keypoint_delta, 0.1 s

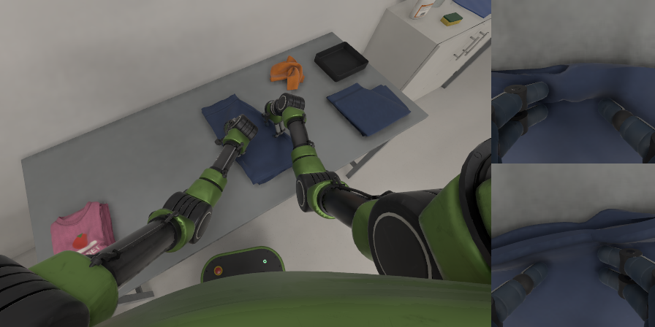R 116 856 595, 0 100 0, 60 0 -80, 47, tips 0 -33 146, 12 31 147, -12 31 147. L -45 855 498, 0 100 0, -53 0 85, 46, tips 0 32 146, 12 -31 147, -12 -31 147. Base. Camera 883, 0 90 44, 100 0 0

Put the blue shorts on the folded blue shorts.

R500503500496500504502500497t500500500i500500500m500499500 L501504500497501503502501496t500500500i500500500m500500500 B500500500
